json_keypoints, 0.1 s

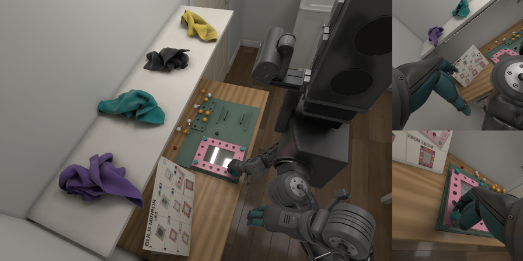R 252 68 56, 0 1 -100, 95 -30 0, 17, tips 15 30 124, 24 63 126, 6 62 125, -10 43 55. L 72 374 574, 0 0 -100, -100 0 0, 96, tips 15 12 123, 21 -106 124, 4 -106 125, -13 -107 122. Base. Camera 159 537 1250, 28 -47 -84, -93 -36 -11
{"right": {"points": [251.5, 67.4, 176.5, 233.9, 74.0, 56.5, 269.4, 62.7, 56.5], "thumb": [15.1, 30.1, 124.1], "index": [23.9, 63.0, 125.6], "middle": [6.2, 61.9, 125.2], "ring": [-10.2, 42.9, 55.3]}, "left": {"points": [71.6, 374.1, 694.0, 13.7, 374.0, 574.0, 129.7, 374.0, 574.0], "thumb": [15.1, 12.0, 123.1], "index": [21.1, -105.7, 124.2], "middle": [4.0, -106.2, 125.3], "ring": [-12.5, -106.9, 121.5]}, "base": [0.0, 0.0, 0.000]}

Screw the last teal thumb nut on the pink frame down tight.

{"right": {"points": [250.5, 68.4, 176.5, 239.8, 72.4, 56.5, 261.4, 66.2, 56.5], "thumb": [16.1, 33.1, 123.1], "index": [23.9, 61.0, 124.6], "middle": [6.2, 59.9, 124.2]}, "left": {"points": [71.5, 374.3, 694.2, 13.5, 374.3, 574.2, 129.5, 374.2, 574.2]}}
